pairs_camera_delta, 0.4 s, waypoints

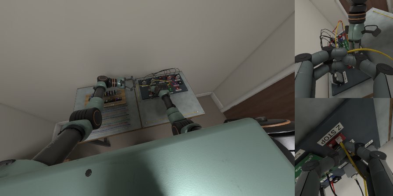R 43 -64 917, -25 1 97, -87 -43 -22, 0, tips 0 -4 143, 12 9 147, -12 4 145. L -84 -111 755, 93 -2 37, -3 99 12, 0, tips 0 5 129, 12 -3 131, -12 -3 131. Base. Camera 812, 0 -51 -86

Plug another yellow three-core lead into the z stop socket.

R: position x=+0 y=+0 z=+0 grip=+21 thumb thumb_x=+0 thumb_y=-15 thumb_z=+3 index index_x=+0 index_y=+9 index_z=-2 middle middle_x=+0 middle_y=+13 middle_z=+2 | L: position x=+0 y=+0 z=+0 grip=+1 thumb thumb_x=+0 thumb_y=-14 thumb_z=-11 index index_x=+0 index_y=+12 index_z=-8 middle middle_x=+0 middle_y=+12 middle_z=-8 | base forward=+0 left=+0 turn_left=+0.0
